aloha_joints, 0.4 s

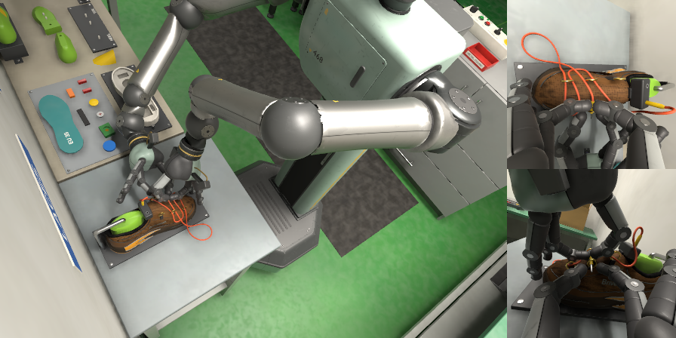R joints 43 39 -75 73 -15 53 107, 554 -36 907, 7 100 0, 92 -7 39, 13, tips 0 -16 145, 23 103 129, 0 15 147, -23 103 129. L joints 101 -12 -125 91 -76 -17 12, 552 -5 914, 51 27 -82, 86 -11 50, 0, tips 0 11 129, 23 -90 139, 0 -7 131, -23 -91 138. Torso joints 778. Base. Camera 713 323 1779, -41 -30 -86, -82 54 20
[1.759, -0.210, -2.179, 1.584, -1.321, -0.291, 0.213, 0.00, 0.000, 0.011, 0.129, 0.023, -0.090, 0.139, 0.000, -0.007, 0.131, -0.023, -0.091, 0.138, 0.754, 0.689, -1.310, 1.271, -0.257, 0.931, 1.866, 0.10, 0.000, -0.016, 0.145, 0.023, 0.103, 0.129, 0.000, 0.015, 0.147, -0.023, 0.103, 0.129, 0.778, 0.000, 0.000, 0.000]

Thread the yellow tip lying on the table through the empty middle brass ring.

[1.758, -0.212, -2.179, 1.578, -1.319, -0.289, 0.208, 0.00, 0.000, 0.008, 0.127, 0.023, -0.090, 0.139, 0.000, -0.002, 0.128, -0.023, -0.089, 0.139, 0.754, 0.688, -1.311, 1.269, -0.257, 0.933, 1.865, 0.02, 0.000, -0.011, 0.145, 0.023, 0.104, 0.129, 0.000, 0.008, 0.147, -0.023, 0.104, 0.129, 0.778, 0.000, 0.000, 0.000]
